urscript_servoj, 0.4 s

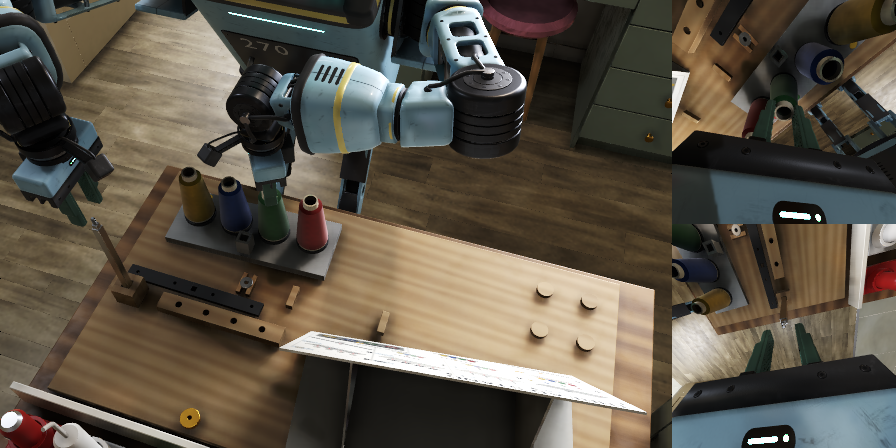R joints 134 22 -87 72 102 -102 -38, 583 -133 266, 0 1 -100, 100 -1 0, 32. L joints 135 25 -99 118 102 -81 32, 397 60 149, 0 -1 -100, -85 -53 1, 25. Torso joints 385. Base. Camera 985 360 966, -56 -17 -81, -30 95 0
servoj([2.3411, 0.3881, -1.5270, 1.2611, 1.7784, -1.7812, -0.6571]) # right
rq_move(182) # right
servoj([2.3490, 0.4408, -1.7329, 2.0577, 1.7786, -1.4071, 0.5630]) # left
rq_move(198) # left
set_torso([0.385])
set_base([0.000, 0.000, 0.0000])

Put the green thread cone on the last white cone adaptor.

servoj([2.3496, 0.4401, -1.7325, 2.0590, 1.7783, -1.4078, 0.5648]) # left
rq_move(175) # left
set_base([0.000, 0.000, -0.0001])
